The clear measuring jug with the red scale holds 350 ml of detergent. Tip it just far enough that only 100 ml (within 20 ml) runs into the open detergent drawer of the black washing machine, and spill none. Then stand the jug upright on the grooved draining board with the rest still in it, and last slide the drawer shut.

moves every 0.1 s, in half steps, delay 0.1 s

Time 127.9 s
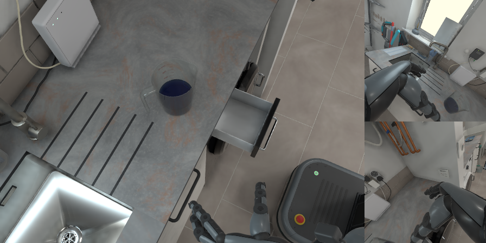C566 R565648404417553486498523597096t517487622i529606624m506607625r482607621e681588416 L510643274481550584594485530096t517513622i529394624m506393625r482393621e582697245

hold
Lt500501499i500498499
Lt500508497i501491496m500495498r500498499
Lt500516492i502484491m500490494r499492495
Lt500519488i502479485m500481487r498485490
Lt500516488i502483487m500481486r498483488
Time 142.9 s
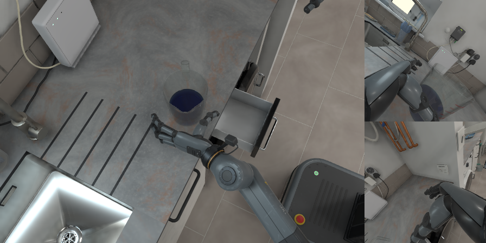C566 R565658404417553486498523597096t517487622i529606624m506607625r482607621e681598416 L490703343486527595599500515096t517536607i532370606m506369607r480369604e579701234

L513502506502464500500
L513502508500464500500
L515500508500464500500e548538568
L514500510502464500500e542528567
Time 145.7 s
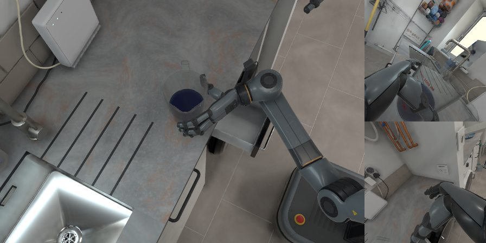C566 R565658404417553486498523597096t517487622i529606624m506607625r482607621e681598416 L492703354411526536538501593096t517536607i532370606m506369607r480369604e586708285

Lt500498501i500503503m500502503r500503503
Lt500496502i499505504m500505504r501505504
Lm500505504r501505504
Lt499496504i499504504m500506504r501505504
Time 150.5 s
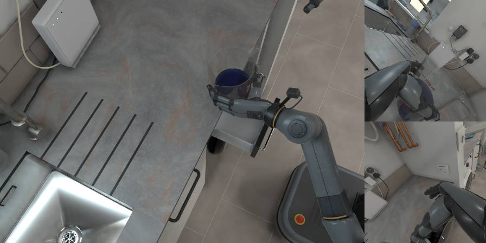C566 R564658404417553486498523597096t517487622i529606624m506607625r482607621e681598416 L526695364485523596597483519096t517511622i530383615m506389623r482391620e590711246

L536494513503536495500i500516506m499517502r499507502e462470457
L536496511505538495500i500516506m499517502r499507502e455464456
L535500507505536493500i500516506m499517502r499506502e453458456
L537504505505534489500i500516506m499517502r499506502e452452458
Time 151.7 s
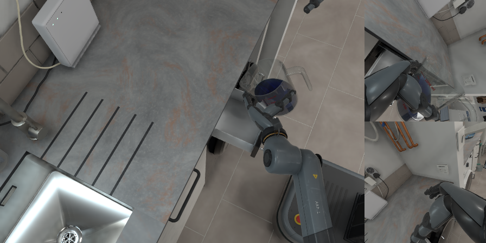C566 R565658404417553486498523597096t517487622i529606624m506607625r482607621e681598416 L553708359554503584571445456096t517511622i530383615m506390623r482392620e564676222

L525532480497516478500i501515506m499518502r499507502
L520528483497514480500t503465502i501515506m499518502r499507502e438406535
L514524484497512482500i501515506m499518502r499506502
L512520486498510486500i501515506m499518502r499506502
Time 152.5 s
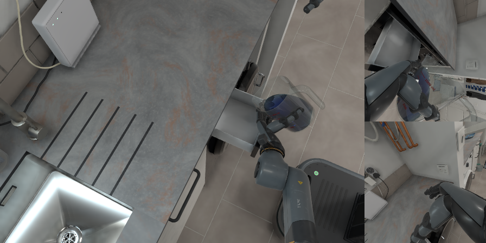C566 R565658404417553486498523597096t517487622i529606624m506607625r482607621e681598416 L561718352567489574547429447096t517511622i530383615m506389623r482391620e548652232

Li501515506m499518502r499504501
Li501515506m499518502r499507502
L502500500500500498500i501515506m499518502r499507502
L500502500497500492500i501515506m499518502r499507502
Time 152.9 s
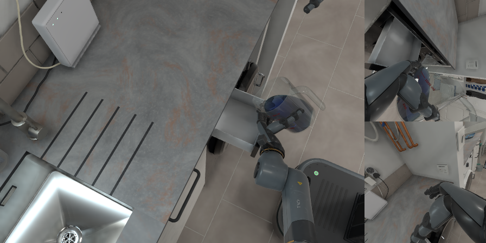C566 R565658404417553486498523597096t517487622i529606624m506607625r482607621e681598416 L561718352567489574547429447096t517511622i530383615m506389623r482391620e548652232

L500504500496500484500i501515506m499518502r499507502
L500504502497500480500i501515506m499518502r499507502
L500506502497500480500i501515506m499518502r499507502
L498506500495500480500i501515506m499519502r499507502
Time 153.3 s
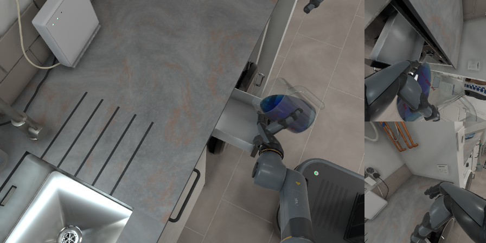C566 R565658404417553486498523597096t517487622i529606624m506607625r482607621e681598416 L561719353565483574538423449096t517511622i530383615m506389623r482391620e546650237

L500504500496500482500i501515506m499519502r499507502
L500502500498498486500t503466502i501515506m499519502r499507502
L500502502498500488500i501515506m499519502r499507502
Li502515506m499519502r499507502
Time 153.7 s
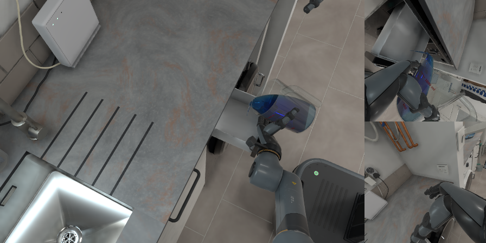C566 R565658404417553486498523597096t517487622i529606624m506607625r482607621e681598416 L560720353562477575529418451096t517511622i530383615m506390623r482392620e544649240

L500498500500500498500i502515506m499519502r499507502
Li502514506m499519502r499507502
Li502514506m499519502r499507502
Li502515506m499519502r499507502
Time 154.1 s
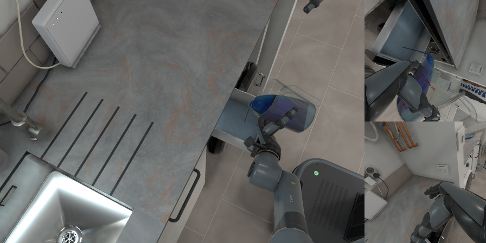C566 R565658404417553486498523597096t517487622i529606624m506607625r482607621e681598416 L560720353562477575527417451096t517511622i530382615m506389623r482392620e544649240

Li502515506m499519502r499507502
Li502515506m499519502r499507502
Li502515506m499519502r499507502
Li502515506m499519502r499507502
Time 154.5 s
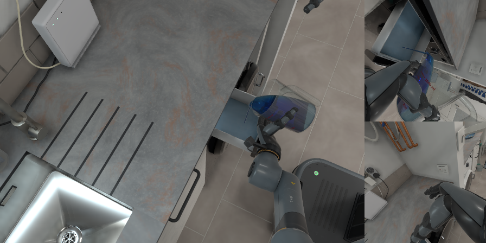C566 R565658404417553486498523597096t517487622i529606624m506607625r482607621e681598416 L560720353562477575527417451096t517511622i530382615m506389623r482392620e544649240

Li502515506m499519502r499507502
Li502515506m499519502r499507502
Li502515506m499519502r499507502
Li502515506m499519502r499507502
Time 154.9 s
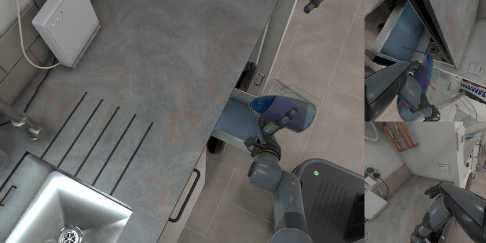C566 R565658404417553486498523597096t517487622i529606624m506607625r482607621e681598416 L560720353562477575527417451096t517511622i530382615m506389623r482392620e544649240

Lt502467502i502515506m499519502r499507502
Li502514506m499519502r499507502
Li502514505m499519502r499507502
Li502514505m499519502r499507502
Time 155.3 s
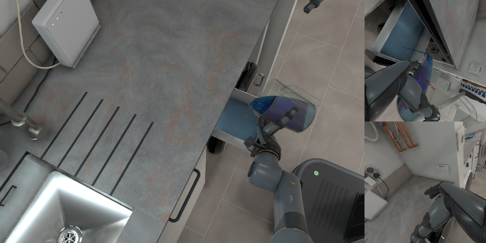C566 R565658404417553486498523597096t517487622i529606624m506607625r482607621e681598416 L560720353562477575527417451096t517511622i530382615m506389623r482392620e544649240

Li502514505m498519502r499507502
Li502514506m498519502r499507502
Li503513506m498519502r499508502
Li503513506m498519502r499508502
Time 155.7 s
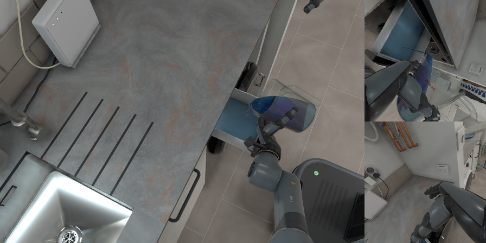C566 R565658404417553486498523597096t517487622i529606624m506607625r482607621e681598416 L560720353562477575527417451096t517511622i530382615m506389623r482392620e544649240

Li503514506m498519502r499508502
Lt501467502i503514506m498519502r499508502
Li503514506m498519502r499508502
Li503514505m498520502r498508502
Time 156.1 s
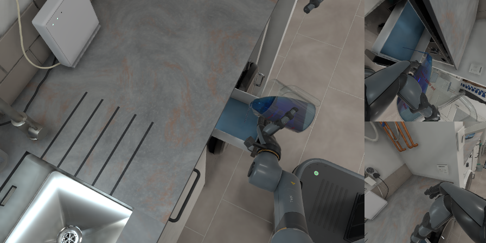C566 R565658404417553486498523597096t517487622i529606624m506607625r482607621e681598416 L560720353562477575527417451096t517511622i530382615m506389623r482392620e544649240

Li503514505m498520502r498508502
Li503514505m498520502r498508502
Li503513505m498520502r498508502
Li503513505m498520502r498508503
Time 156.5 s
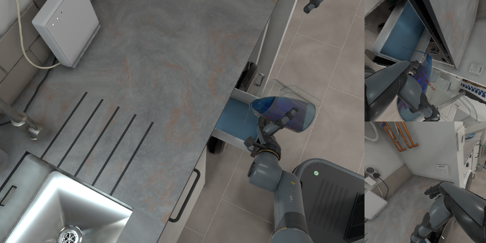C566 R565658404417553486498523597096t517487622i529606624m506607625r482607621e681598416 L560720353562477575527417451096t517511622i530383615m506389623r482392620e544649240

Li503513505m498520502r498508503
Lt501468502i503513505m498520502r498508502
Li503513505m498520502r498504501
Li503513505m498520502r498504501
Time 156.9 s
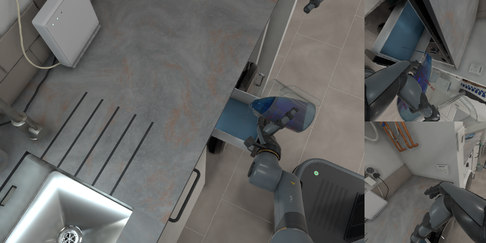C566 R565658404417553486498523597096t517487622i529606624m506607625r482607621e681598416 L560720353562477575527417451096t517511622i530383615m506389623r482392620e544649240

Li503513505m498520502r498506502
Li503513505m498520502r498507502
Li503513505m498520502r498507502
Lt502468502i503512505m498520502r498507502
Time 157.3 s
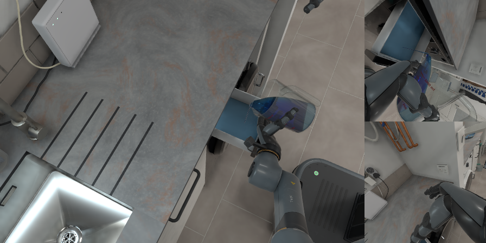C566 R565658404417553486498523597096t517487622i529606624m506607625r482607621e681598416 L560720353562477575527417451096t517511622i530383615m506389623r482391620e544649240

Li503512505m498520502r498507502
Li503512505m498520502r498507502
Li504513505m498520502r498507502
Li504513505m498520502r498507502
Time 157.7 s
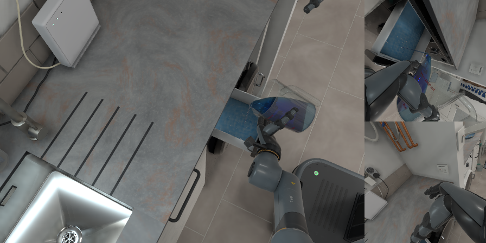C566 R565658404417553486498523597096t517487622i529606624m506607625r482607621e681598416 L560720353562477575527417451096t517511622i530383615m506389623r482391620e544649240

Li504513505m498520502r498507502
Li504512505m498520502r498507502
Lt502469502i504512505m498521502r498507502
Li504512505m498521502r498507502
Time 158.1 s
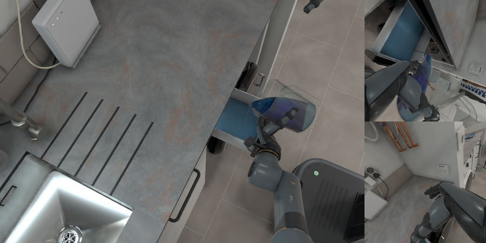C566 R565658404417553486498523597096t517487622i529606624m506607625r482607621e681598416 L560720353562477575527417451096t517511622i530383615m506389623r482391620e544649240

Li504512505m498521502r498507502
Li504512505m498521502r498507502
Li504512505m498521502r498507502
Li504513505m498521502r498507502
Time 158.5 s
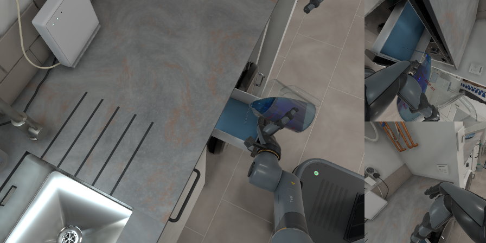C566 R565658404417553486498523597096t517487622i529606624m506607625r482607621e681598416 L560720353562477575527417451096t517511622i530383615m506389623r482391620e544649240

L502498500500500502500i504513505m498521502r498507502
L502494500504500512500i504512505m498521502r498507502
L504490499507500521500i504512505m498521502r498507502
L506490499507500523500i504512505m498521502r498507502
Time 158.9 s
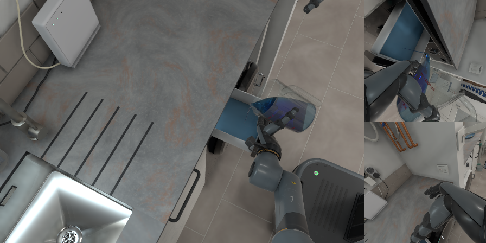C566 R565658404417553486498523597096t517487622i529606624m506607625r482607621e681598416 L560720353564479574532420450096t517511622i530383615m506389623r482391620e545650237

L506490499509500523500i504512505m498521502r498507502
L504490499507500519500i504512505m498521502r498507502
L504492499504500514500i504512505m498521502r498507502
Li504512505m498521502r498507502
